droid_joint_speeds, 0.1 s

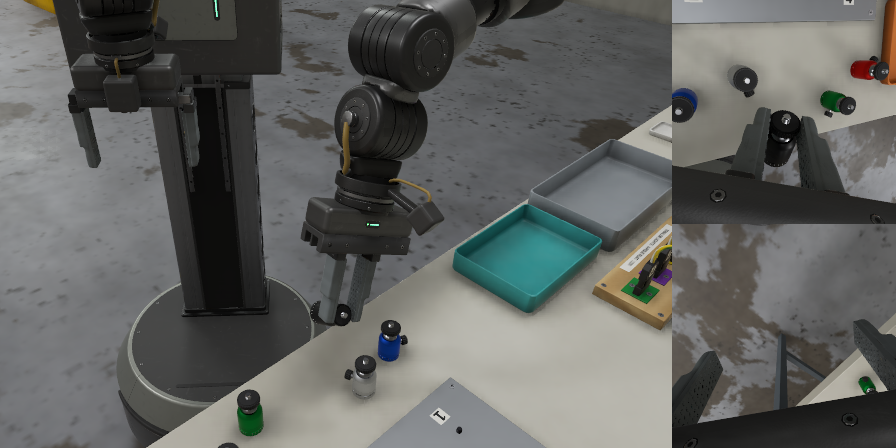R joints 136 -9 -131 103 -33 35 -157, 457 12 218, 0 0 -100, 0 100 0, 110. L joints 100 39 -108 95 -57 -3 -10, 635 247 118, 35 -20 -92, 34 -88 32, 23. Torso joints 690. Camera 1117 202 576, -81 6 -58, 6 100 2

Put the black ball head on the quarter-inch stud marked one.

[0.00, 0.00, 0.00, 0.00, 0.00, -0.01, 0.00, 0.00, -0.02, 0.19, -0.25, 0.35, 0.51, -1.00, -0.48, 1.00, 0.001]
